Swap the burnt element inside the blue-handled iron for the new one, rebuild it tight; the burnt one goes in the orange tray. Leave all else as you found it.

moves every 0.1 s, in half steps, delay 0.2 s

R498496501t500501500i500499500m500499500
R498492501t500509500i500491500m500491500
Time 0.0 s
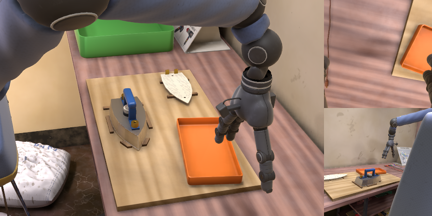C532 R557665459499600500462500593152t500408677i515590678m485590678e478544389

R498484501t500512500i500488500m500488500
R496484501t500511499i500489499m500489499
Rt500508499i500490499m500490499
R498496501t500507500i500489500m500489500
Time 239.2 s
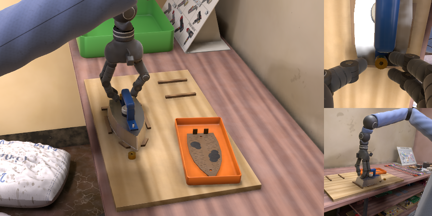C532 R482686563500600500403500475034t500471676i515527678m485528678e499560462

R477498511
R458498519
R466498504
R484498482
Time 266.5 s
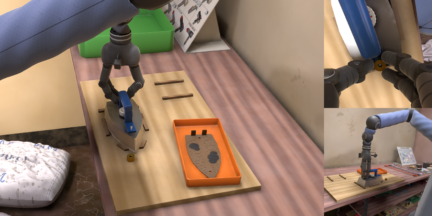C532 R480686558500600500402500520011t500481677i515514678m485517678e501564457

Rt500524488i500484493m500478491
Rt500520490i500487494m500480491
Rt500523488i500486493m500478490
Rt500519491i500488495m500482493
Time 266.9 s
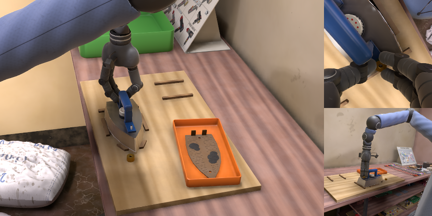C532 R480686558500600500408500540004t500486675i515511676m485516678e501564457

Rt500507497i500496498m500494498
R498498501498498500500t500499500i500501500m500501500
Rt500498500i500502500m500502500
R498498501500492500500t500497500i500503500m500503500
R498498501500470500500t500497500i500504500m500504500
R498498501500444498500t500492500i500510501m500507500
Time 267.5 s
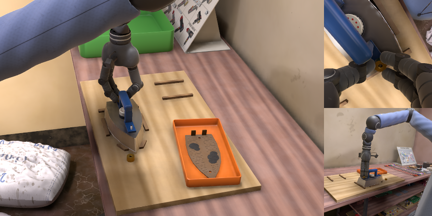C532 R480686558500600500408500538010t500483676i515513677m485518678e501564458

R498498501500432498500i500512501m500505500e496492499
R498498501500432500500i500508501
R497498503500446500500t500498501i500503501
R497498505500462500500
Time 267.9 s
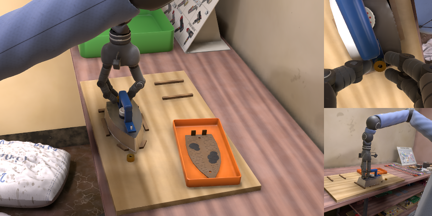C532 R480686558500600500400500506023t500477676i515521677m485523678e501563458

hold
R497498503500494500500
R498498501
hold
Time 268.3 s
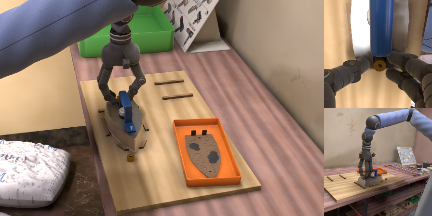C532 R480686559500600500403500477027t500475677i515524678m485524678e500562459

Rt500505500i500495500m500495500
Rt500506500
Rt500506500i500494500m500495500
Rt500506500i500494500m500494500
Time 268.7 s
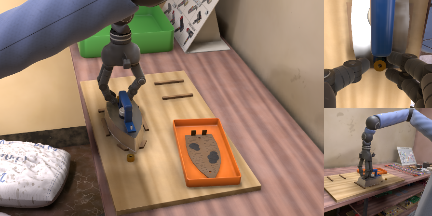C532 R480687559500600500403500476023t500477677i515522678m485522678e500562459

Rt500506500i500494500m500494500
Rt500506500i500494500m500494500
Rt500500499i500494500m500499500
Rt500512494i500491496m500490496
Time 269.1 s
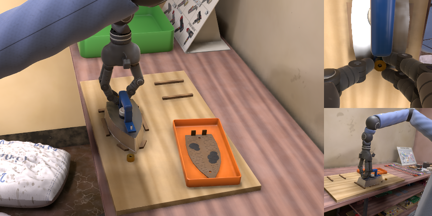C532 R480687559500600500403500476011t500483677i515516679m485517679e500562459

Rt500524488i500483492m500482492
Rt500532482i500476487m500475488
R498496501500504498500t500531483
R498496501500518498500i500475488m500475488e498498500
R498496500499534498500t500530484
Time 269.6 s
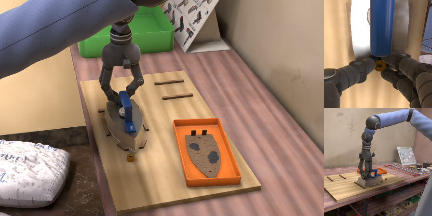C532 R480687559499600500403499477008t500485676i515515679m485516679e500562458

R498496500499542498500
R498496501500544498500
R498496501500534498500i500478488m500472486
R498496501501522496500
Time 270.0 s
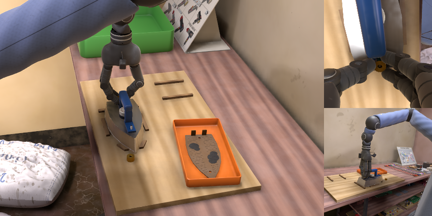C532 R480687559499600499400499496008t500485676i515513678m485517679e500562459

R497496503501516496500
R496498501500496500500t500526486i500494498m500467485
Rt500526485m500476489
hold
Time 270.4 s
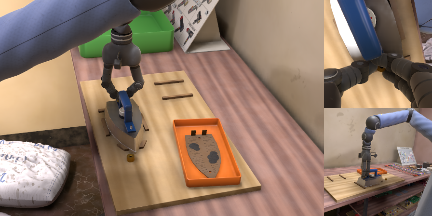C532 R481686559499600500401499515000t500490674i515497670m485514677e501564458

hold
Rt500525486i500494498
R498498501500500500500
hold
Rt500523487i500496498m500478490
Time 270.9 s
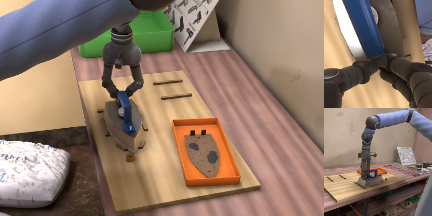C532 R481686559499600500401499511000t500490674i515497671m485514677e501564458

Rt500520490i500498500m500480492
Rt500517491i500499500m500482493
Rt500510495i500506503m500488495
Rt500495500i500518506m500501499
Rt500483502i500524507m500510500
Rt500482502i500527507m500510500
Ri500533508m500510500
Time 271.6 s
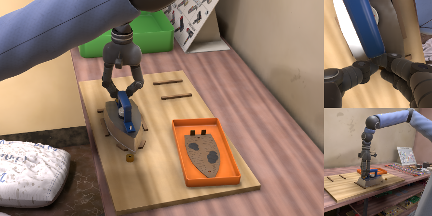C532 R481686559499600500401499511000t500489675i515498671m485516678e501564458

Rt500495500i500537508m500508500
Rt500499500i500536508
Rt500501500i500533507m500497499
Ri500533507m500493499
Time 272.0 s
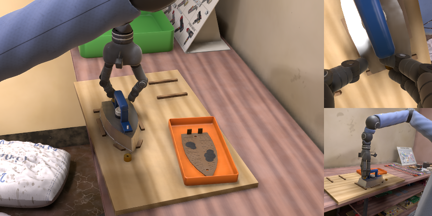C532 R481686559499600500401499511027t500472677i515512673m485531679e501563457

Ri500533506m500489498
Ri500534507m500487498
Ri500536507m500484498
R494502501i500537507m500482497
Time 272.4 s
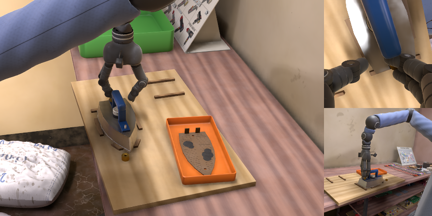C532 R482686559499600500401499511032t500473677i515518674m485537679e501563457

R494500499i500539507m500480496
R497500497i500540506m500478495
R497496497498500500500i500541506m500476495
R497492497i500542505m500473494
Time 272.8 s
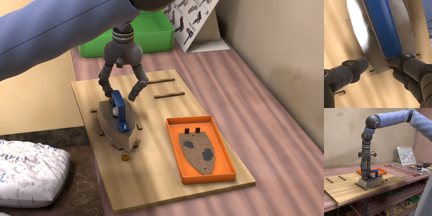C532 R482685559499600500401499511032t500473677i515519676m485537680e501563457

R494488499i500542505m500471493
R494484499i500542504m500468492
R494482499i500542503m500467491
R496484499i500540502m500466489
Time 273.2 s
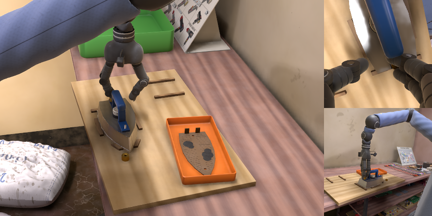C532 R482685558499600499401499511034t500473677i515523678m485538680e501563457

R496488501m500466488
Ri500501499m500496498
Ri500472498m500516506
Ri500467497m500520507
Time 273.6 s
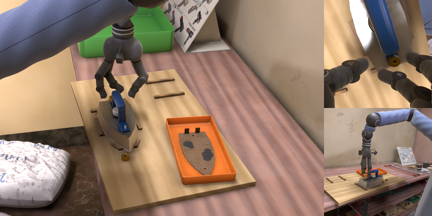C532 R482682558499600499401499511037t500473677i515560682m485506672e500562456

Ri500476497m500514504
R496496501500498500500t500498500i500490498m500509502
R489494502500486500500
R481492502502474499500
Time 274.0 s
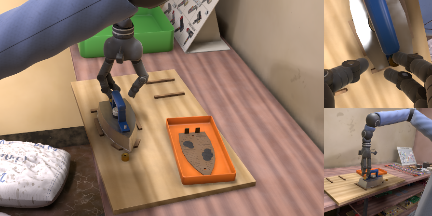C532 R482682558499600499401499511031t500473677i515530679m485522677e500562456

R476492505502466499500
R476494505500464498500m500501500e493488504
R476496505500466498500e494488507
R477498503500468498500e497494503
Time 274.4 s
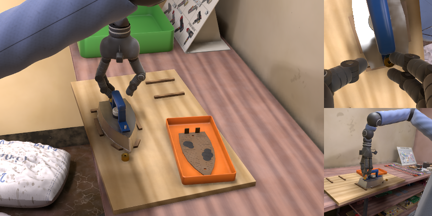C532 R479681558499600500400499495033t500471677i515527678m485527678e499561456

R483498502500480500500
hold
hold
R498498501500500500500
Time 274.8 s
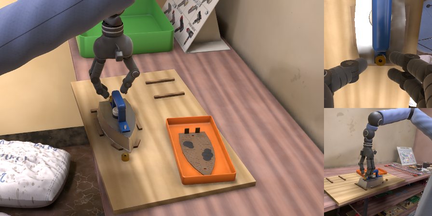C532 R475681559500600500403500474034t500471677i515527678m485528678e498558458

R498498501
R498506500500498500500
R499514496500496500500
R502520490500496500500
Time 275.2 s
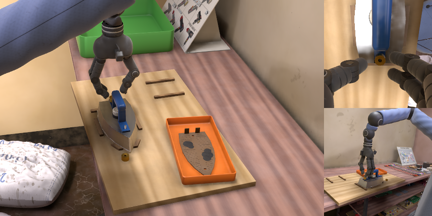C532 R475682559500600500404500473034t500471677i515527678m485528678e498559458

R503520486500494498500
R502516484500494498500
R502510484500496500500
R500504490500498500500
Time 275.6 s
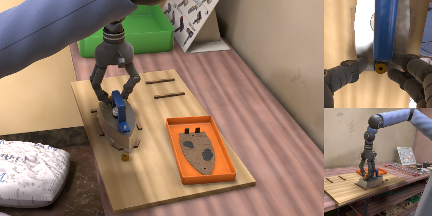C532 R476686556500600500405500469034t500471677i515527678m485528678e500561456

hold
hold
hold
R500498502
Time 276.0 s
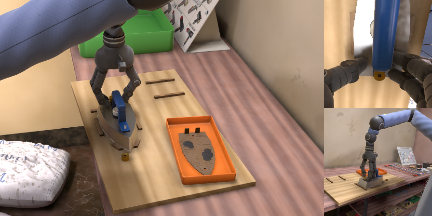C532 R476687555500600500405500468034t500471677i515527678m485528678e500562455

R505498503
R507498504
R509498506500502500500
R509496506e500500502
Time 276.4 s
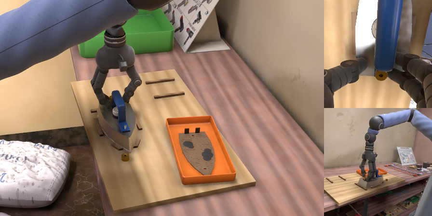C532 R478687555500600500405500468034t500471677i515528678m485528679e500562455

R509498506m500498499e500498502
R511498507500502500500m500496499
R510498509i500495499
R512498509500502498500i500492498m500492498
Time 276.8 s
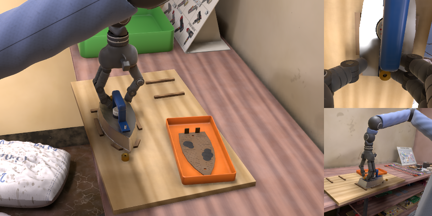C532 R479687556500600500405500469038t500471677i515532679m485533679e500562456

R512498509500502498500i500490498m500489498
R511498507i500490498m500489498
R511498507500502498500i500491498m500490498
R511496507i500492498m500491498
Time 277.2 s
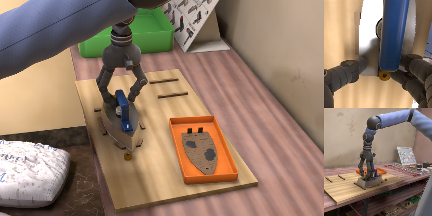C532 R481687557499600500404499471037t500471677i515531679m485531679e500562456

R510496509500502500500
R510496509500502500500m500494498
R511496507
R513496507500502498500
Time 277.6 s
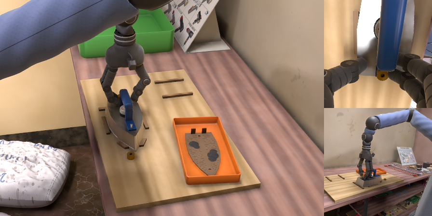C532 R484687558499600500404499472034t500471677i515528678m485528678e501563457

R511496507
R511496507500502498500
R510496509500502500500m500495498
R507496506500502500500
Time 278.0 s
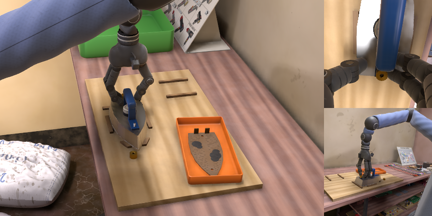C532 R486687559500600500404500473033t500471677i515527678m485527678e501563457

R499496504m500493498
R492496500
R488494499
R486494499m500495499
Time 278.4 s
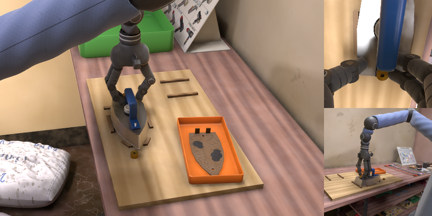C532 R486687559500600500404500474032t500471677i515526678m485526677e501563457

R486494497
R488496497i500501500m500501500
Ri500504501m500504501
Ri500505501m500505501
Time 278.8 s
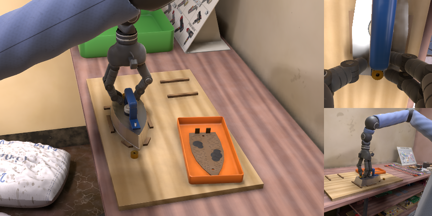C532 R485686559500600500403500474028t500471677i515522677m485522676e501563457

Ri500504501m500504501
hold
R496488501t500502499i500499500m500500501e495492497
R496470501t500506498i500496499m500496499
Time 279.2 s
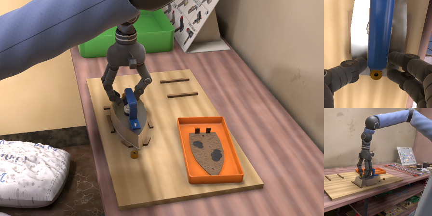C532 R484686559500600500403500474033t500471677i515527678m485527677e501563457

R496446499t500502500i500499500m500499500
R499420496t500506499i500496499m500496499
R504420474t500498501i500501501m500501501e472462454
R510450439
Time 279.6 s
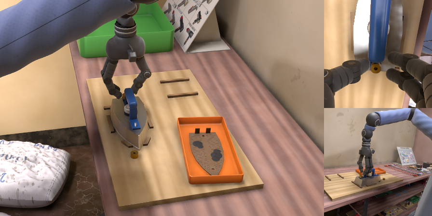C532 R484679558500600500404500474027t500475676i515525677m485525677e499559455

R516480407
R520494392500502500500e487514388
R519506395e486518394
R517524403e492530406
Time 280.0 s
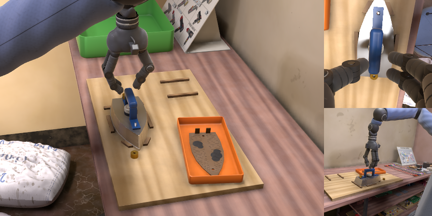C532 R488670541500600501403500474029t500473676i515525678m485525678e493556434

R515542411e498542415
R514556415498502500500e500550422
R513564419e501554426
R512566423
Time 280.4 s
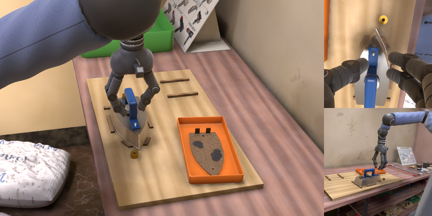C532 R491678522500600501403500475029t500473676i515525678m485525678e492563416

R510560439
R504550464
R501532488
R498514500
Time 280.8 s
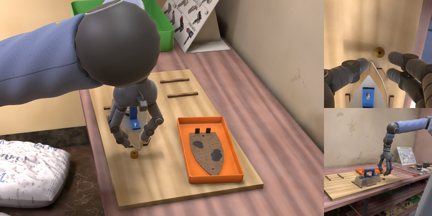C532 R494690509500600501403500475029t500473676i515525678m485525678e492572405

R498502501
hold
hold
R498512500
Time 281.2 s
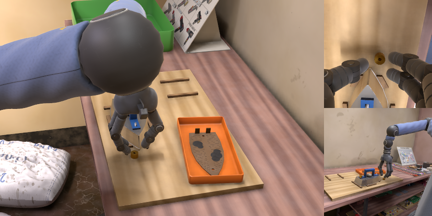C532 R494693508500600500403500475029t500473676i515525678m485525678e493575404

R498524500498502500500e509514504
R498528500e509512504
R500520502
R498510501
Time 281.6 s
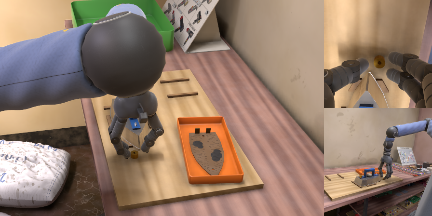C532 R494697508500600499403500476029t500473676i515525678m485525678e495576406

hold
hold
Rt500503500i500496500m500496500
Rt500504500i500495500m500495500
Rt500504500
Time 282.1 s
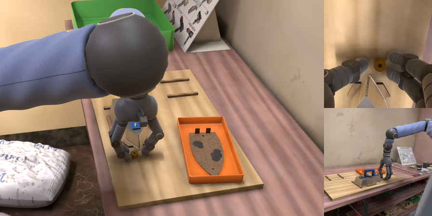C532 R494699508500600499403500476029t500473676i515525678m485525678e495577406

Rt500504500i500495500m500495500
Rt500504500i500495500m500495500
Rt500504500i500494500m500495500
Rt500504501i500494500m500495500
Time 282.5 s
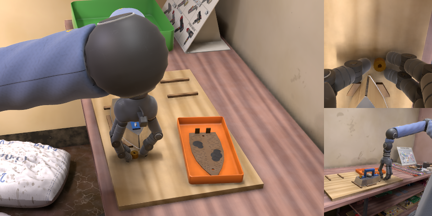C532 R494699508500600499403500476021t500478676i515522678m485520678e495577406

Rt500504500i500493499m500495500
Rt500499500i500493499m500499500
Rt500499500i500494500
Ri500495500
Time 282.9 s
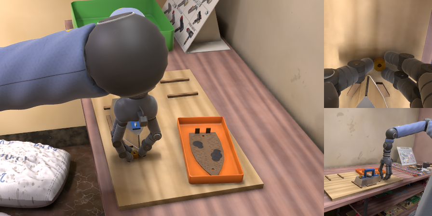C532 R494699508500600499403500476012t500482677i515518679m485516679e495576406

R498500501t500501500i500500499m500498500
Rt500505498i500498498m500496498
Rt500509497i500495498m500493498
R498498501t500510496i500493498m500491497
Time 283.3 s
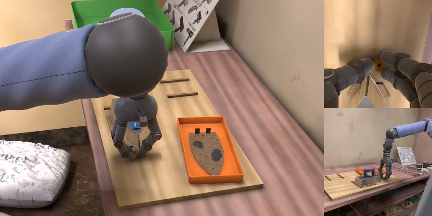C532 R494699508500600499403500476011t500481677i515514678m485516678e495577406

R496490501
R496478501500498500500
R497458505500488500500
R498442510500476500500
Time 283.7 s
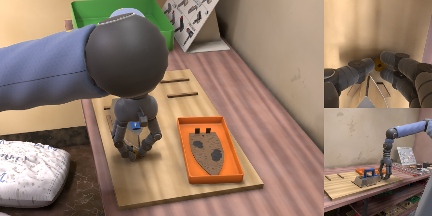C532 R494698508500600499403500476008t500483676i515513678m485514678e495576406

R496438518500468498500e483466504
R494444523500466500500e487464513
R493450531498464500500
R494456534498464500500
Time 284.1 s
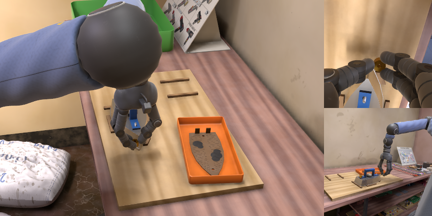C532 R494689510500600500407500462008t500483676i515513678m485514678e492571406

R493460537500466500500
R493460537500466500500
R495458540500464500500
R493458539500466500500e495472532
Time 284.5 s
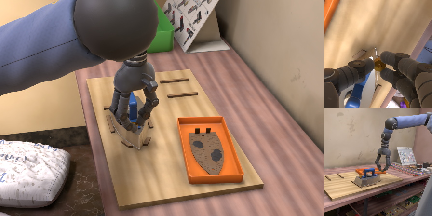C532 R493679517500600499422500438008t500483676i515513678m485514678e491563414

R493474537500470500500e497478530
R495494532500476500500
R495516519
R499528506
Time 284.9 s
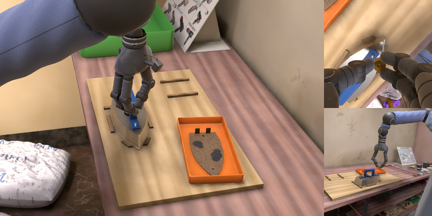C532 R492672525500600499439499421008t500483676i515513678m485514678e491558421

R498522500
hold
R496496501500500498500
hold
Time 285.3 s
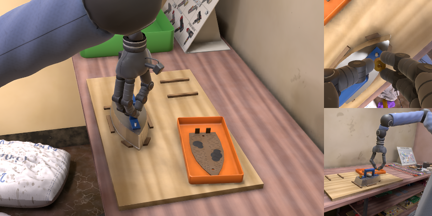C532 R492677526500600499441499419008t500483676i515513678m485514678e492560422

R498498501
R500502502
R501506504
R503508505
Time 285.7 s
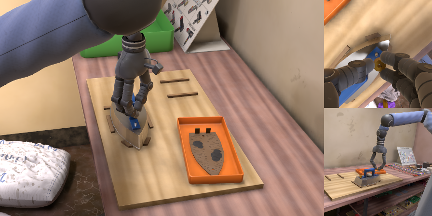C532 R492677526501600499441500419008t500483676i515513678m485514678e492560422

R503508505
R501508502
R500508502
R498508501
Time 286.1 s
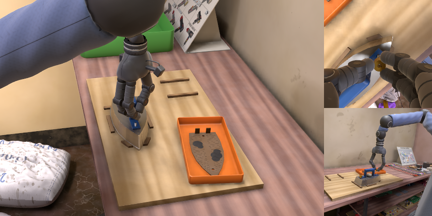C532 R493679527501600499441500419008t500483676i515513678m485514678e493561423

R498508501
R498508501
R498508501
R498508501
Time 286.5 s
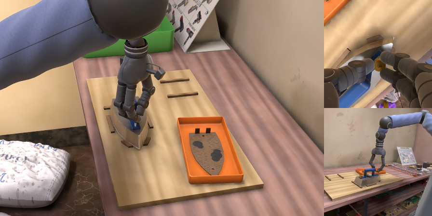C532 R493681527501600499441500419008t500483676i515513678m485514678e495563424

R498508501
R496508501
R496510501e502504500
R498510501
